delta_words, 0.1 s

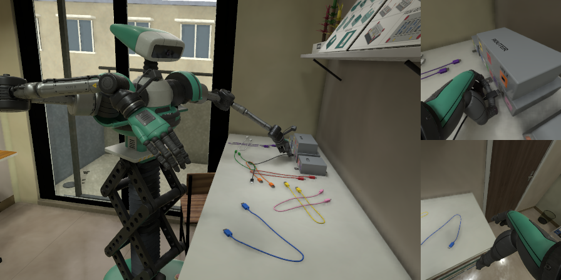R -83 247 676, 37 88 29, 61 1 -79, 96, tips 15 -12 123, 21 106 124, 4 106 125, -13 107 122, -28 104 102. L 507 547 1563, 49 86 -13, -25 0 -97, 4, tips 17 -33 106, 18 -60 108, 7 -44 68, -10 -42 60, -21 -40 54. Base. Camera 568, 2 29 96, 100 -5 0

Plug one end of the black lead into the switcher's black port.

R right 0 L right 0 close 4t500498499i500503498m500501499r500500500l500500500
